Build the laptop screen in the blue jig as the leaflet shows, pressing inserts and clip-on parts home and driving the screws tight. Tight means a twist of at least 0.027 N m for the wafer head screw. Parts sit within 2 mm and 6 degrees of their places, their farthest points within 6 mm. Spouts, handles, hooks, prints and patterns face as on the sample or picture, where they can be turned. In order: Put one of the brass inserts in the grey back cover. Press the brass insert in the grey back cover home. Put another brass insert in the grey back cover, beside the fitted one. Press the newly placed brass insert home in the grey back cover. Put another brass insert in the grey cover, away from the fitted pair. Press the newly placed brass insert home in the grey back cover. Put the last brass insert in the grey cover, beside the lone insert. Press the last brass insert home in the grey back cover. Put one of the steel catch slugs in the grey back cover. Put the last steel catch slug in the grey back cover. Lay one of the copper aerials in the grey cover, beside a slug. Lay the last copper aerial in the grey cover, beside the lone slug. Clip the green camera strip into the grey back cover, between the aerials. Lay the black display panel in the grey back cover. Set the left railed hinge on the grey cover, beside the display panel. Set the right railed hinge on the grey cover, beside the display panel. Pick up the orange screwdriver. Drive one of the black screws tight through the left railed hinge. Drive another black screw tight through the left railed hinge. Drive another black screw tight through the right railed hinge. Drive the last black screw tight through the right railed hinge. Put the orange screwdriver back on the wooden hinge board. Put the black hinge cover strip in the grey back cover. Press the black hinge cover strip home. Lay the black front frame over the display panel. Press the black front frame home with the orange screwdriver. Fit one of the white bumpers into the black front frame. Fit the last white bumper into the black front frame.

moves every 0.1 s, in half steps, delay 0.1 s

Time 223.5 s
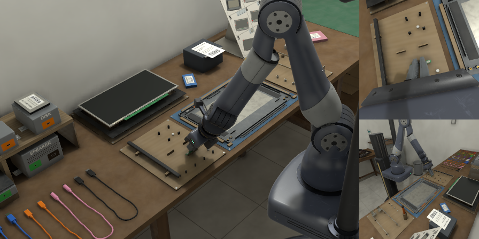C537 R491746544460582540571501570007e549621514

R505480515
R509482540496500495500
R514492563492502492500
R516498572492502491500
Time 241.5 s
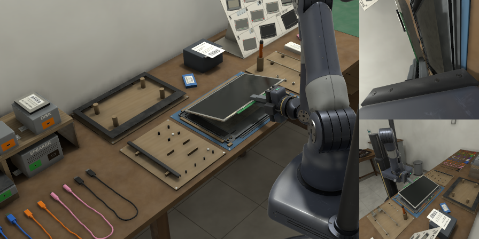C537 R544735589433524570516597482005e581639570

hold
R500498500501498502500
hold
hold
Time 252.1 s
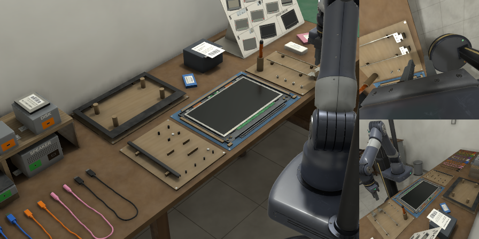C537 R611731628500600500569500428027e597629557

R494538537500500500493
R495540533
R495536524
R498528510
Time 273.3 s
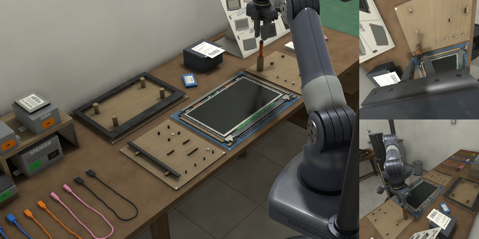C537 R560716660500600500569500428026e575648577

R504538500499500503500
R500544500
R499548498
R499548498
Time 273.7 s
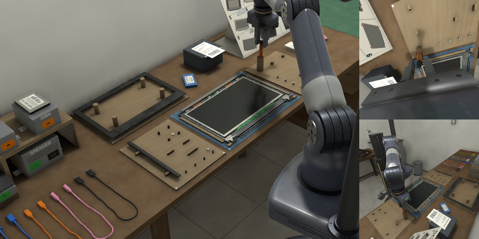C537 R561725660499600500569501428026e575649578

R499538498
R501526497
R501512497
hold
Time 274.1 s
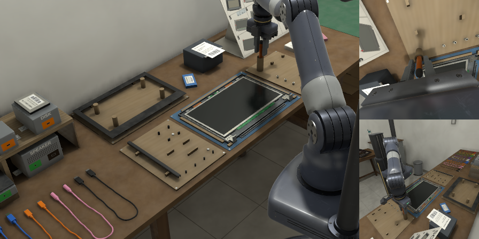C537 R561733660499600500569501428026e575651580

hold
R499498498500500500474
hold
hold
hold
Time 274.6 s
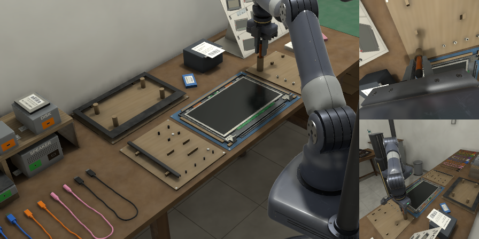C537 R561733660499600500569501428016e575652580

hold
hold
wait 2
R502484499
R501470497
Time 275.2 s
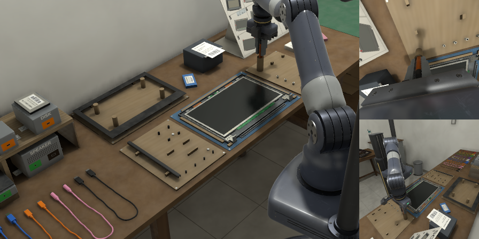C537 R561733660499600499569501428014e575652580

R501452497
R499440498
R499436498
R502442495
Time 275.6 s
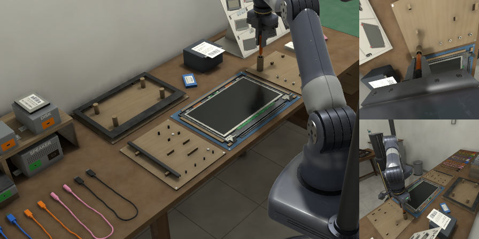C537 R561722660499600500569501428014e575649578

R516462478501502497500
R535484459
R546512445499502498500
R551534441
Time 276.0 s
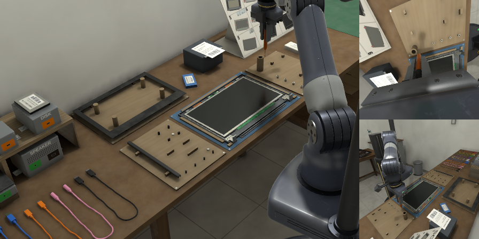C537 R565716654500600500569500427014e577643573

R547540447
R537536455
R521530473
R508524488
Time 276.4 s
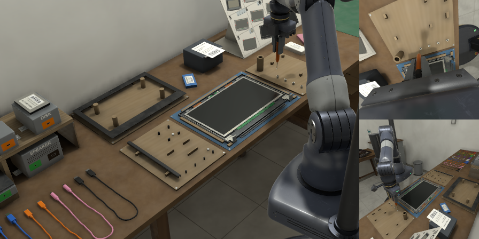C537 R575725644500600500568500427014e582635566

hold
R500502500
R500498500
hold
hold
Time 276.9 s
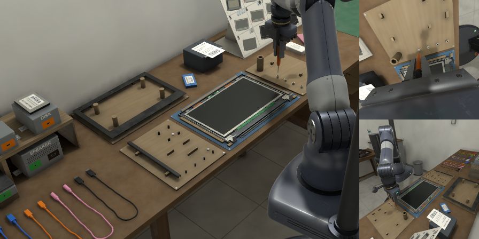C537 R575727644500600500568500427014e582635566

hold
hold
hold
hold
hold
R500500500
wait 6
R499506498
R499512498
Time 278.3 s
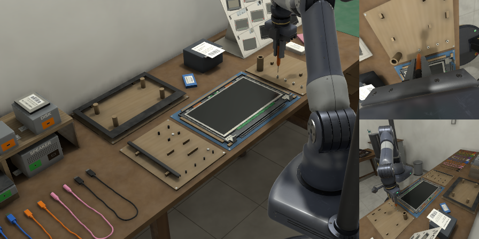C537 R575727644500600500568500427014e582636566

R502512499
R502510499
R501508497
R499506498
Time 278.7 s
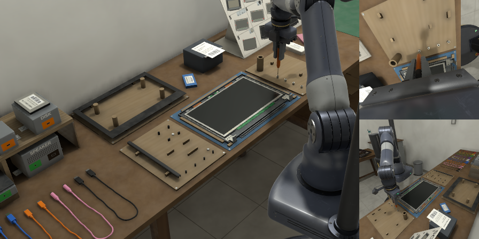C537 R575730644500600500568500427014e582636567

hold
hold
R499490498
R498478494500496500500
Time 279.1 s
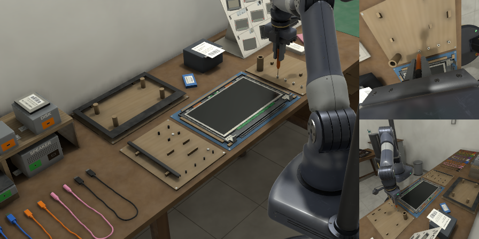C537 R575730644500600500568499427014e582637567

R490476482500476500500
R480484465500452500500
R469492448500424500500
R461494434500406500500
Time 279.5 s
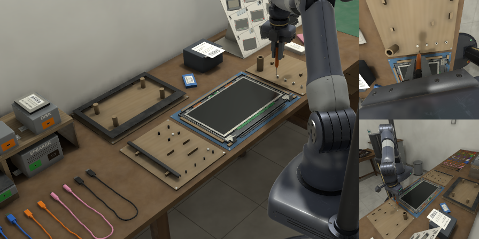C537 R572727639500600500584500446014e581633563

R456496428500396500500
R456496428500396500500
R456496428500396500500
R457496427498394501500
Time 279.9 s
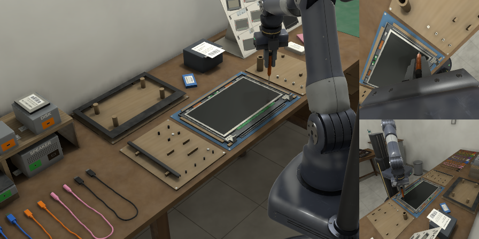C537 R563726624501600501598499521014e578626553

R457496427498394501500
R456498428500392500500
R456498428500392500500
R456498430500394500500
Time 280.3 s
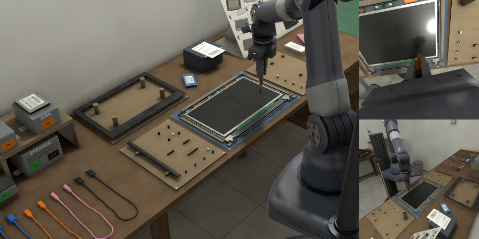C537 R553726608500600501553499585014e576620542

R459500431498394501500
R461500434498394501500
R459500435500394500500
R459500435500396500500
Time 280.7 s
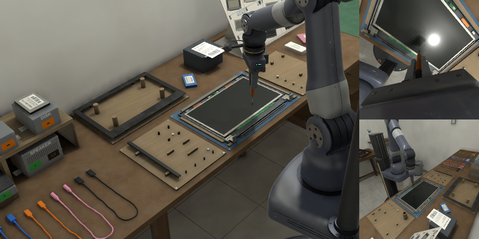C537 R544726593500600500476500597014e574617532

R459500435500394500500
R461500434500394500500
R461502434498392501500
R461502434498394501500
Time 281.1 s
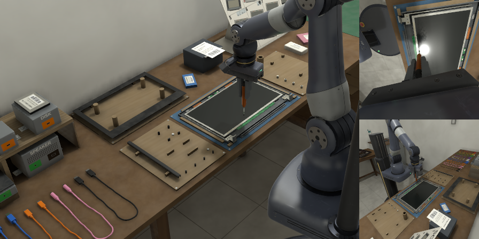C537 R535726578500600501413500550014e574615525

R459502435500394500500
R459502435500394500500
R463502440498398501500
R470502450498412501500
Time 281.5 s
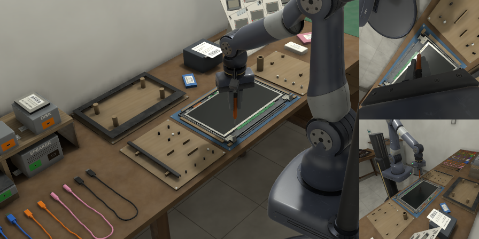C537 R526727564500600501404501473014e574614519

R479508468500444500500
R490512482500476500500
R497508493498492501500
hold
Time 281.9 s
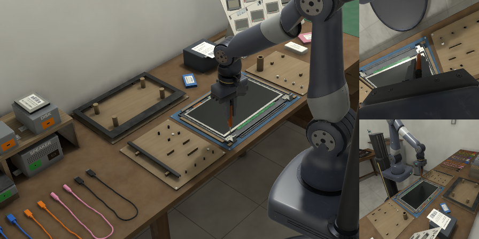C537 R523728558500600500419501441014e572614517

R501500502
hold
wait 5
R503500501
hold
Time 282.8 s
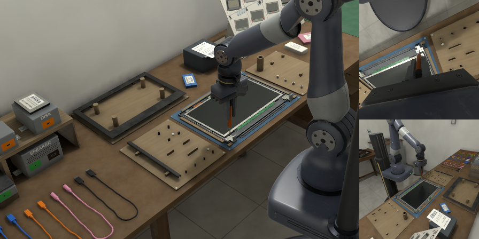C537 R522729558500600500420500440014e572614518

hold
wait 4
R494500496500496500500
R488502492500490500500
R489506494500490500500
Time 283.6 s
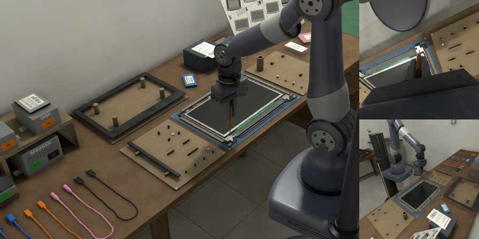C537 R522729557500600500420500440014e572614518

R494508496500494500500
R498506496
R501506497
R500506500
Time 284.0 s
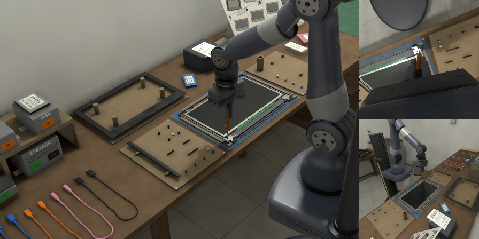C537 R520730556500600500423500436014e570615518

R501506502
hold
hold
R500504500
R500506500500508500500
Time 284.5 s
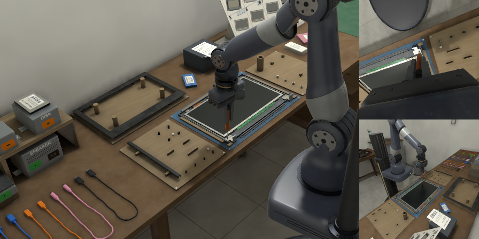C537 R520731556500600500423500436014e570615519

R500506500500550500500
R500506500501594502500
R500506500501616502500
R501506502500620500500
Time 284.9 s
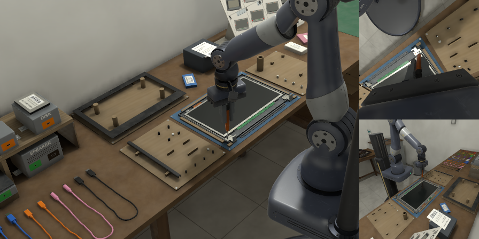C537 R520731556500600500406500467014e569615519

R501506502500622500500
R501506502501620502500
R502506499501622502500
R502506499500622500500
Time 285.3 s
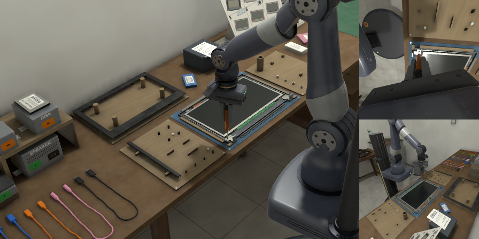C537 R520731556500600500414500552014e570615519

R500506500500620500500
R500506500500622500500
R502506499500622500500
R502506499500620500500
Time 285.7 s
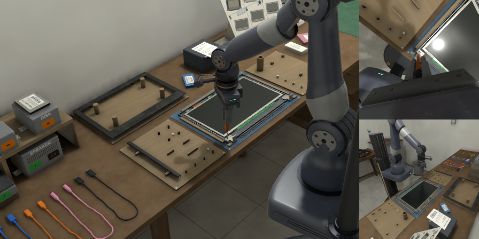C537 R520731556500600500488500599014e570615519

R502506499500620500500
R502506499500622500500
R502506499500622500500
R502506499500622500500
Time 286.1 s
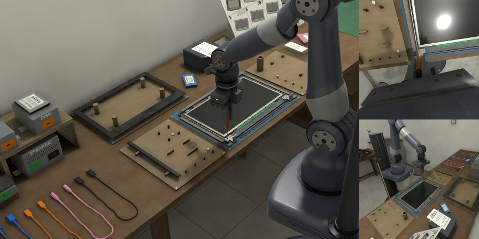C537 R520731556500600501570500572014e570615518

R502506499500622500500
R500506500498620501500
R500506500498620501500
R500506500500620500500
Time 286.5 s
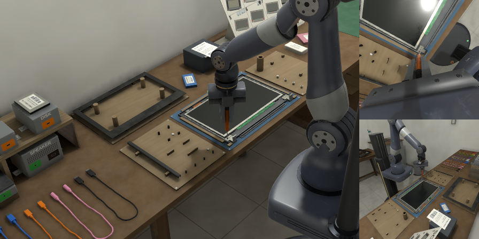C537 R520731556500600501599500490014e570615519

R502506499501620502500
R502506499501622502500
R500506500499622503500
R500506500498620501500
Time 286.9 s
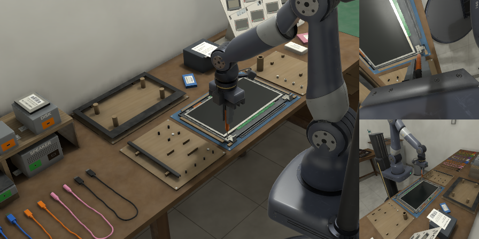C537 R520731556500600501554501416014e570615519

R500506500498620501500
R500506500501614502500
R500506500501570502500
R500506500498526501500
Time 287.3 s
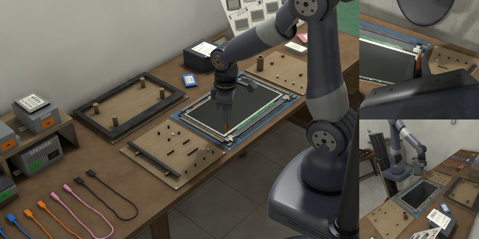C537 R520731556501600501470501404014e569615519

R500506500498506501500
hold
hold
R500502500
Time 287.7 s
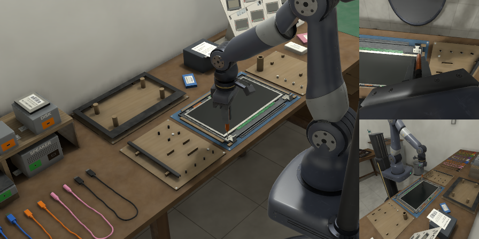C537 R520731556501600500460501409014e569615519

R500498500501492502500
R500496500501450502500
R502496499500406500500
R502498499499386498500
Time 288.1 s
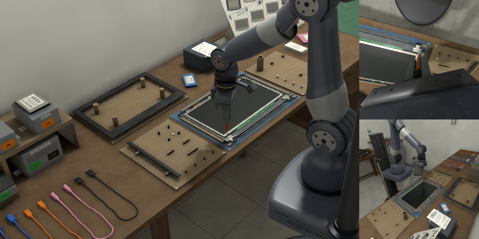C537 R520731556500600501484501401014e570615518

R500500500499382498500
R500500500500380500500
R503500501500380500500
R503498501500382500500
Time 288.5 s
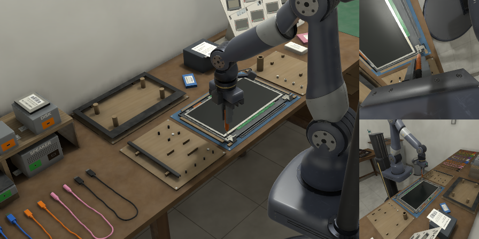C537 R520731556500600501566500425014e570615518

R502498499499380498500
R502500499499380498500
R500500500500380500500
R503500501500380500500
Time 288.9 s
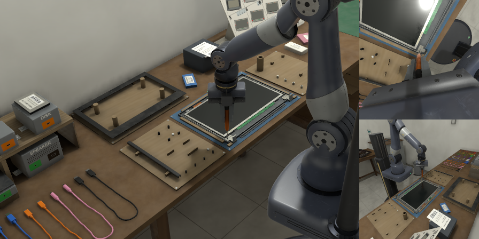C537 R520731556500600501600500505014e570615518

R503498501500380500500
R503498501499382498500
R500500500499380498500
R500500500500382500500
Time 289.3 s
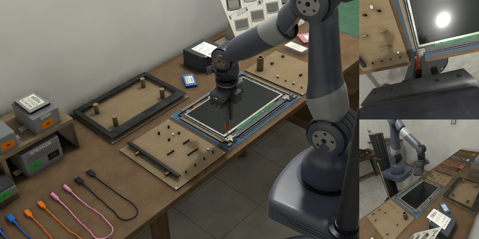C537 R520731556500600501558499582014e570615518

R501500502500382500500
R503500501500380500500
R500500500500378500500
R500498500500380500500
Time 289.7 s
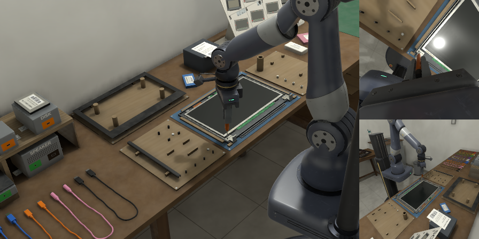C537 R520731556500600500473500596014e570615518

R500498500500380500500
R501500502500382500500
R501500502500382500500
R500500500502380499500
